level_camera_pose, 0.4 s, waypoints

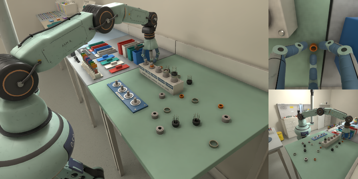R 51 475 1026, 0 100 1, 0 -1 100, 30, tips 0 -23 146, 20 11 146, -20 11 146. Base. Camera 497, -6 54 84, 99 11 0
R513619506500600501500499600030t500500500i500500500m500500500 B500500500

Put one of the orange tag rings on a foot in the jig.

R513621507500600501500499600029i501500500m499500500
